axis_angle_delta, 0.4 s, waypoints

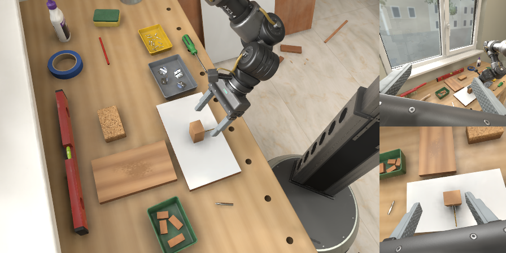R 234 -516 1010, 46 -36 -81, -64 -77 -3, 80. L 383 25 1453, 18 -98 -7, -95 -16 -27, 110. Camera 656 -409 1710, -47 -17 -86, -40 92 3

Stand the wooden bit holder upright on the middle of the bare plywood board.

right position: -3.0 0.0 -2.9; rotation: -0.15 0.17 -0.97 5.3
left position: -0.1 0.0 0.0
